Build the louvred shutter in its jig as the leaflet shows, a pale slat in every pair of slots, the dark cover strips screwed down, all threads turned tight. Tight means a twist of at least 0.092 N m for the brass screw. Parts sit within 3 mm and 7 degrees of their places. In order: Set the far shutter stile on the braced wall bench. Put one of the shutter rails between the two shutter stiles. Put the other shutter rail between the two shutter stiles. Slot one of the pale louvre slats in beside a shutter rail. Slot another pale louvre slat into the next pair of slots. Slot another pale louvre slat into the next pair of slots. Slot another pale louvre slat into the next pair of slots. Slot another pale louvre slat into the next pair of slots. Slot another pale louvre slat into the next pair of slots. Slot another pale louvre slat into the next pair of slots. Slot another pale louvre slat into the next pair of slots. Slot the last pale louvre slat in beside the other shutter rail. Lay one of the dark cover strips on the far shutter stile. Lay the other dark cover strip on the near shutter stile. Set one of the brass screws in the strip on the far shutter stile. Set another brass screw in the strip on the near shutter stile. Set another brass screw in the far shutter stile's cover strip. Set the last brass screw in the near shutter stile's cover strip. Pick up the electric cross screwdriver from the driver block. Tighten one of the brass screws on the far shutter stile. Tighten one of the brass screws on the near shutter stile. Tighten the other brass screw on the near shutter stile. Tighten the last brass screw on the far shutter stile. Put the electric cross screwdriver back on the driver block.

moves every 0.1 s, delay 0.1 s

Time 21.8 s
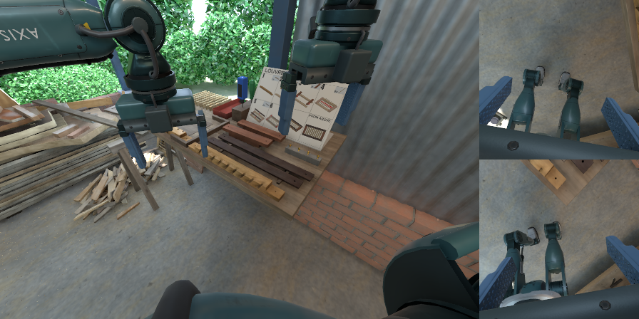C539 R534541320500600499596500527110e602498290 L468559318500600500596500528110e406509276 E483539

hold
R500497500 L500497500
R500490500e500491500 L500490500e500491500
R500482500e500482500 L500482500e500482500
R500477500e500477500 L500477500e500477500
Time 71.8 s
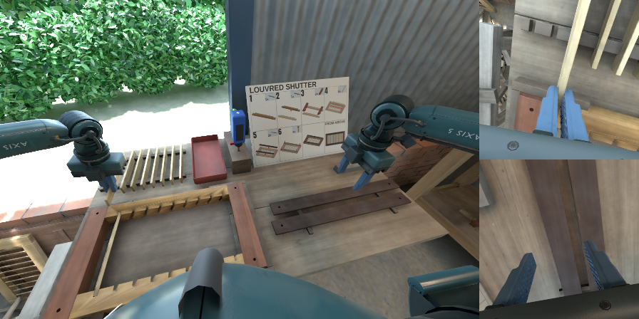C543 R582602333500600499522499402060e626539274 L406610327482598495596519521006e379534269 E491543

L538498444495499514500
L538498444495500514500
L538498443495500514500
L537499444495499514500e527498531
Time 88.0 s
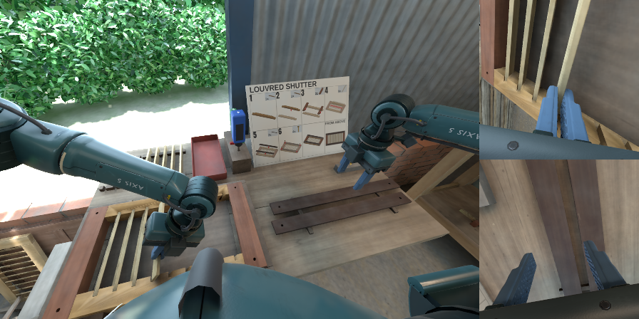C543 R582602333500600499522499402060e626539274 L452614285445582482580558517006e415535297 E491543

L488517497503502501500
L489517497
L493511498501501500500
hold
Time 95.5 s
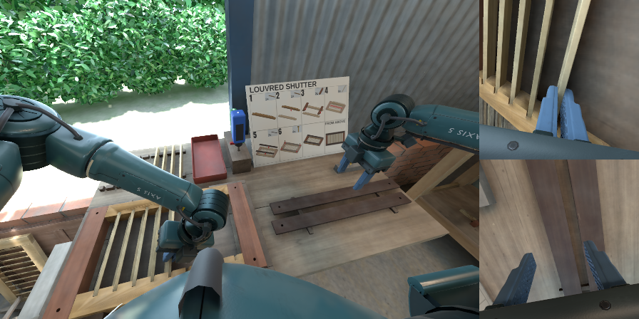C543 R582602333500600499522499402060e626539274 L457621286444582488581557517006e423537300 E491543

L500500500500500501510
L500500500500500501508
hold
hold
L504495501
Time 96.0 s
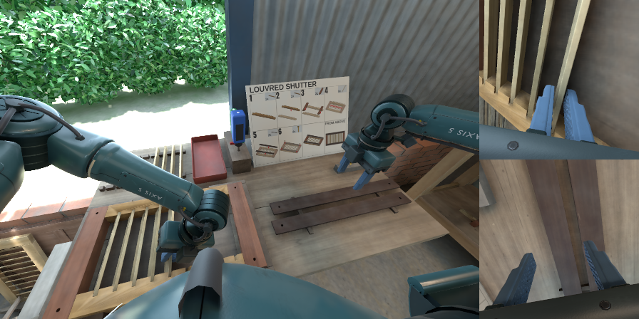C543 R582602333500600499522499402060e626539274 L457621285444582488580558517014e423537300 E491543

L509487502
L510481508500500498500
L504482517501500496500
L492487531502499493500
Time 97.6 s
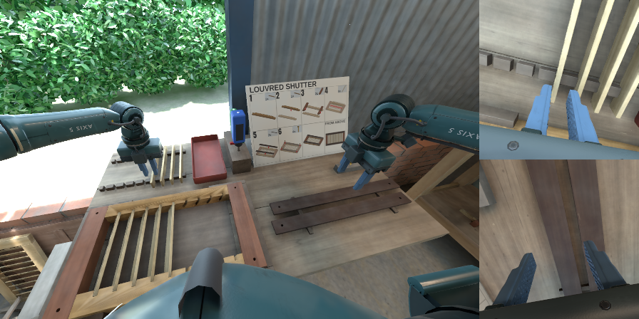C543 R582602333500600499522499402060e627539274 L425615352497600498597503522020e396539287 E491543

L499500505501500499500
hold
hold
hold
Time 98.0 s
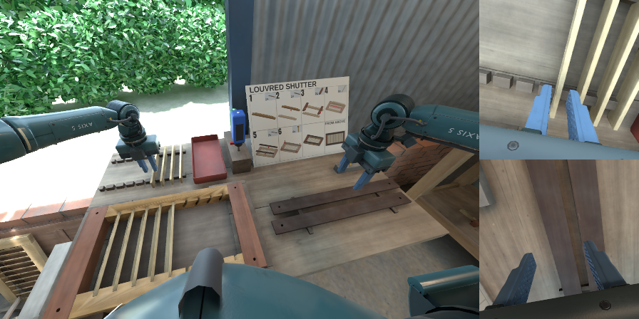C543 R582602333500600499522499402060e626539274 L423615355500600499598500522020e397540288 E491543

L501507500
L501514500
L501518500
L500515500500500500480
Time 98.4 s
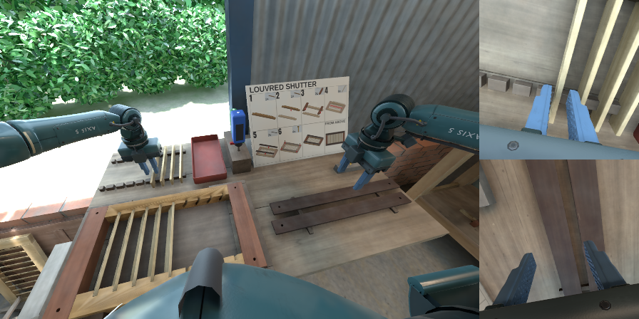C543 R582602333500600499522499402060e626539274 L424619355500600499598500522020e397542288 E491543

L500510500
hold
hold
L500499500
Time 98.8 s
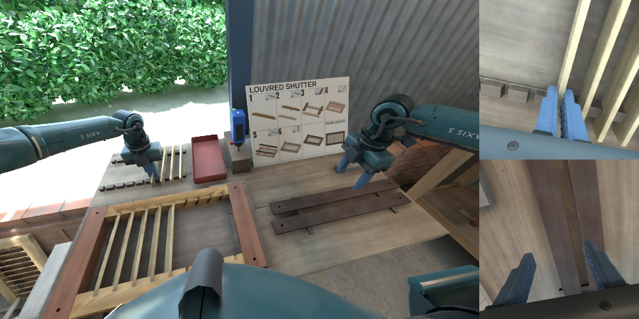C543 R582602333500600499522499402060e626539274 L423622355500600499598500522006e398544289 E491543

L500494499e499493500
L501487499
L502476498
L505470494500500501500
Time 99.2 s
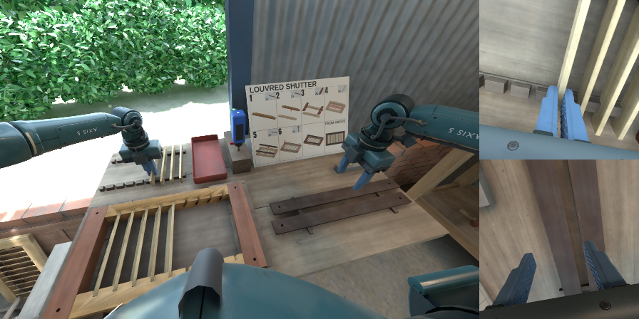C543 R582602333500600499522499402060e626539274 L424619355500600499598501522006e398542288 E491543

L514476482499500504500
L524489468497500508500
L533498456496500512500
L539499449495500513500
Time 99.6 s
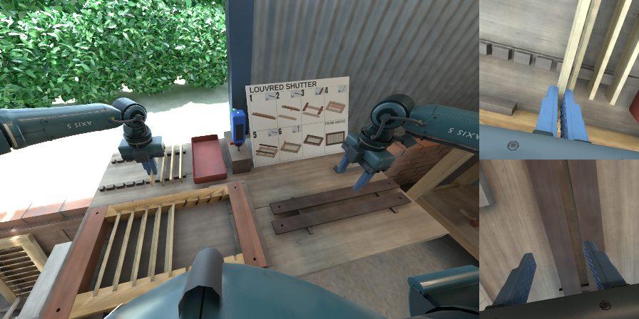C543 R582602333500600499522499402060e626539274 L431611345492600497597508522006e395535286 E491543

L542498446495499514500e517485510
L542498446495499514500e526485515
L542498445495500514500e532490518
L542498445495500514500e536496519
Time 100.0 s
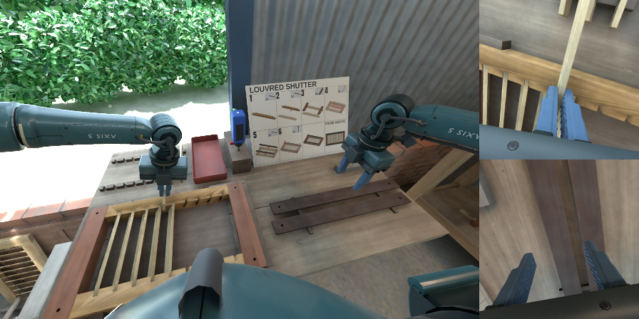C543 R582602333500600499522499402060e626539274 L447610323472596492593529521006e402529290 E491543

L543497445495499514500e543498520
L542499446495499514500e551501520
L540503449495500513500e554507518
L535506455496500511500e551510513
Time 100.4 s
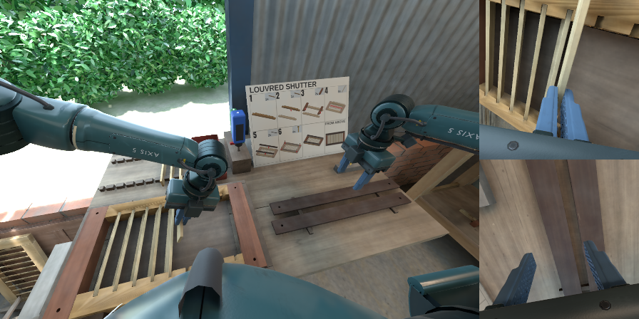C543 R582602333500600499522499402060e626539274 L464609300453587486585549519006e419528298 E491543

L524505469497499507500
L513502483498499504500
L505500494
hold
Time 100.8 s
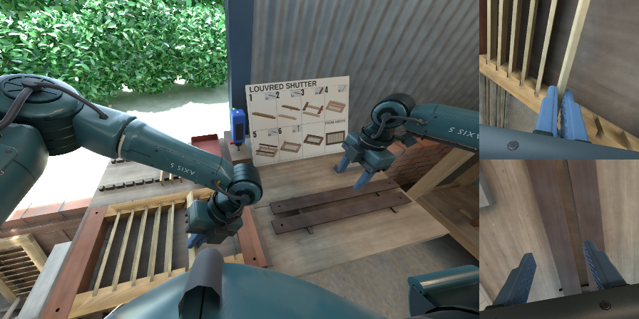C543 R582602333500600499522499402060e626539274 L473610289445582483580557517006e435531302 E491543

L501500500
hold
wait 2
L497504500
L494508500501501501500
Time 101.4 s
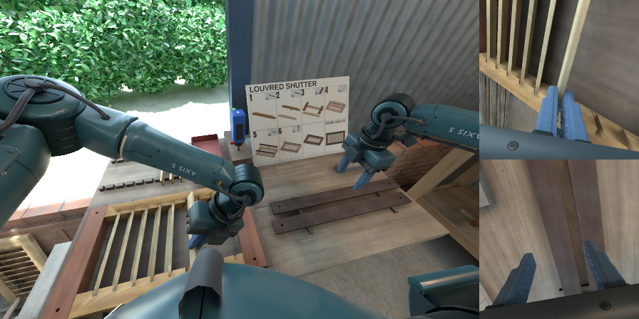C543 R582602333500600499522499402060e626539274 L473610289446582483580557517006e436531302 E491543

L493509501
L494507502
L493510501501501500500
L490514498502501500500
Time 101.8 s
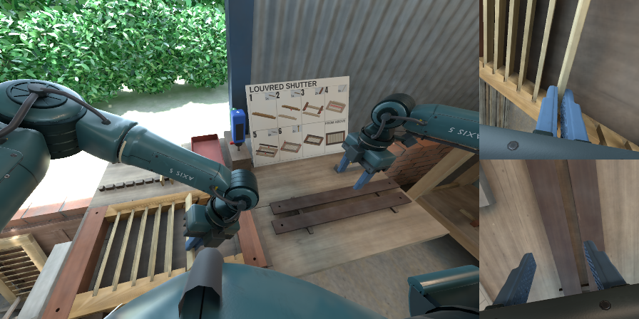C543 R582602333500600499522499402060e626539274 L471614289445582484580557517006e435532302 E491543

L488517497503502500500
L488517497
L493511498501501501500
hold
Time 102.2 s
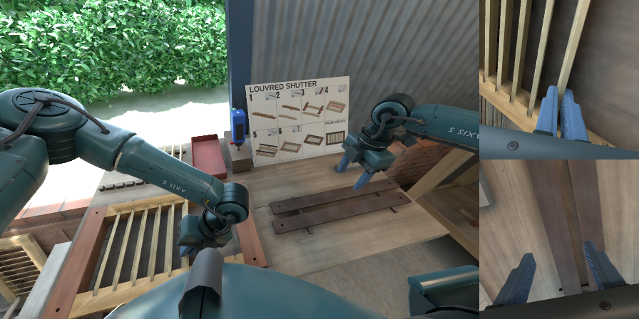C543 R582602333500600499522499402060e626539274 L466620288444582488580557517006e433535302 E491543

L500500500
hold
L500500500500500500510
L500500500500500500508
hold
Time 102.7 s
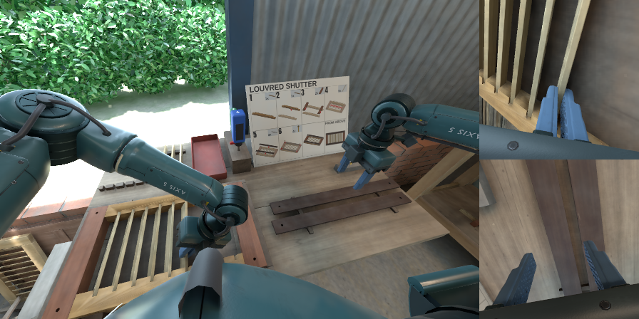C543 R582602333500600499522499402060e626539274 L466620288444582488580558517008e433536302 E491543

hold
L501499500
L506491501
L511483504500500499500
L507481513501500497500
